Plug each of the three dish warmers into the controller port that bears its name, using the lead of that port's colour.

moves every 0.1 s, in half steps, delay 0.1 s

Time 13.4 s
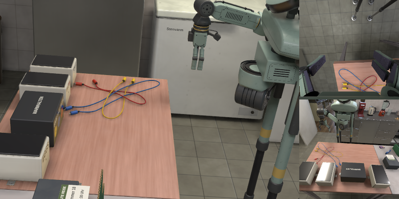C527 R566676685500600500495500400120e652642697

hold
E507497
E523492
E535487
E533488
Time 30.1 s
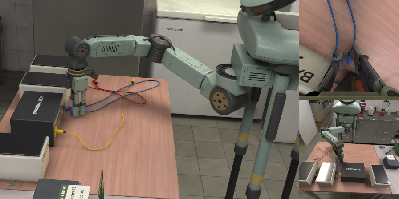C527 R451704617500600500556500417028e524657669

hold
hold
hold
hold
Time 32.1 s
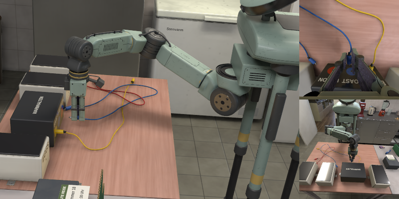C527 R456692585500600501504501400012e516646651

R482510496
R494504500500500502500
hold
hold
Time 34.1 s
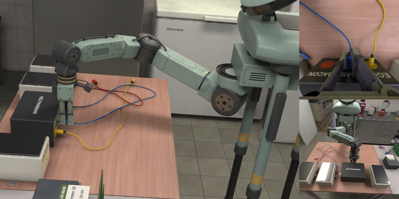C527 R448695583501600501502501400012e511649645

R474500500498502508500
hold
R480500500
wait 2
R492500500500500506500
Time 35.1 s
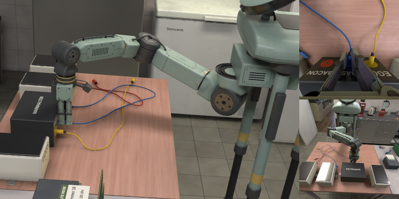C527 R447695583500600500501500400012e511648645

R502500500500500498516
R500500500
hold
R500498500
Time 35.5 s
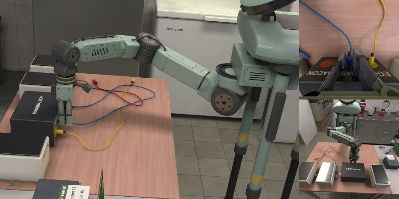C527 R447695583500600500502500400024e511649645

R500496500
R502492500
R512482500
R524474506
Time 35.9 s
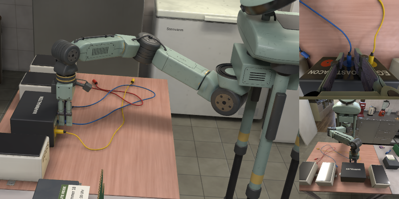C527 R447694583500600500501500400028e511648644

R529470531
R529472559e535482553
R522482594500502500500e545488569
R516494618e551500577
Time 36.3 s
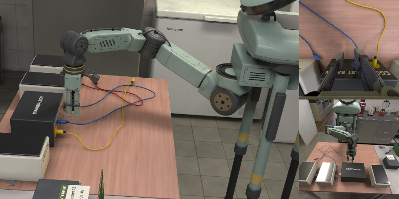C527 R453688592500600500501500400028e516645651

R512502634e555508579
R510502632500502498500e555508571
R512500634e555508565
R510500634500502500500e555510559
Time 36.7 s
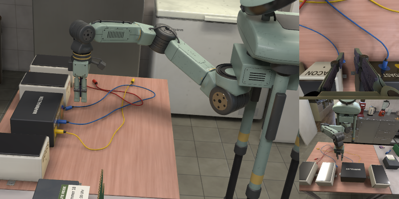C527 R455688620500600500500500400028e527646668

R508502632e549510549
R504504634e545510541
R492504632e530510527
R478506628e512510512
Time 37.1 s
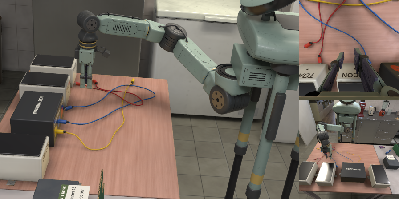C527 R457688648500600500499500400028e538648679

R466508619502502500500e494510500
R460508607e480510490
R465506579e474506484
R475504548502500500500
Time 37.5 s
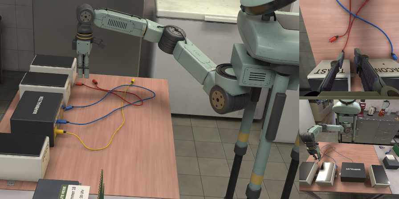C527 R450690672500600499498499400028e538650679

R486502522
hold
R498500500
hold
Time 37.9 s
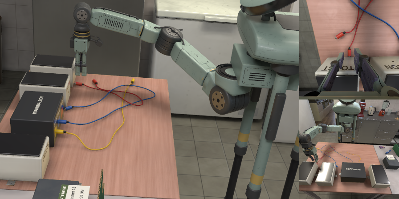C527 R447690677500600500498500400028e535651677

R500502500
R500514498
R500530498
R500546500
R500554500
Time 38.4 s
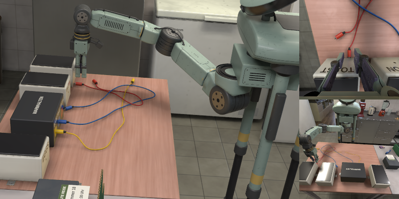C527 R447693677500600500498500400028e536653678

R500548500
R498536498e504512506
R500520500
hold
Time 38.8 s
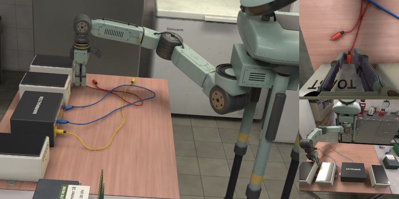C527 R447703676500600500498500400028e536657680

hold
R500500500500500500472
hold
hold
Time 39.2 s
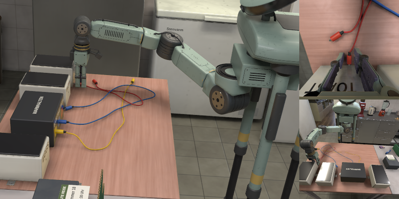C527 R447704677500600500498500400028e537657681

hold
hold
hold
hold
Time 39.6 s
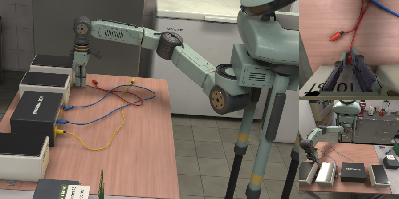C527 R447704677500600500498500400013e537657680

hold
hold
hold
R506484500
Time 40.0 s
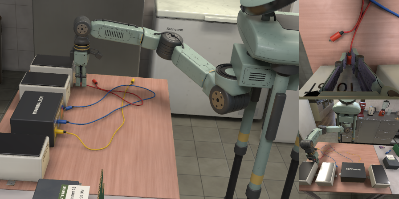C527 R447704677500600500498500400012e537657680

R516466498
R528442484
R537432465
R533448427500498500500e518466502
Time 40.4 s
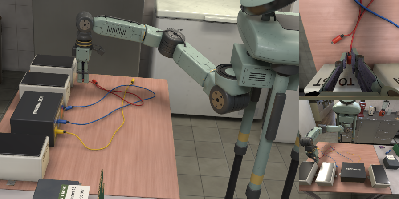C527 R451697675500600500498500400012e539655682

R526478394e504478496
R518498376498496498500e490488490
R512502380e480494484
R498510404
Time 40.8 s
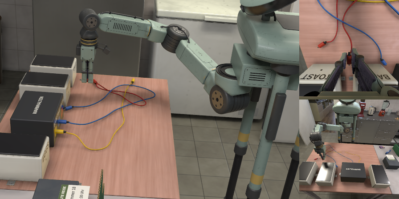C527 R457691653500600501500501400012e540649680

R483518432
R473522460
R472520482500498500500
R482512494
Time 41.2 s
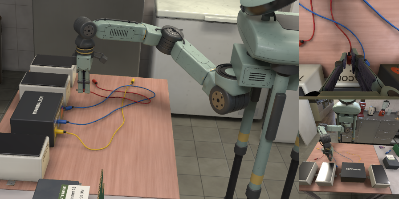C527 R454693640500600500501500400012e535651677

R492504500
hold
hold
hold
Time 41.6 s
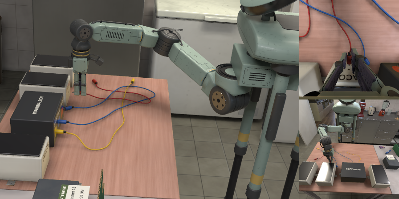C527 R452695640500600500501500400012e533652675

R496500500
R492500500
R490500500
R490500500
R490500500
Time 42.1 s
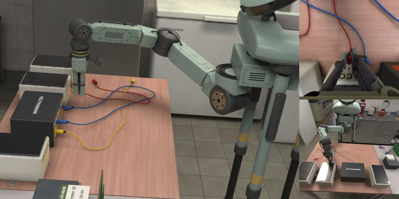C527 R450695640500600500501500400012e532652675

R490500500
R490500502
R490500500500500502500
R490500500
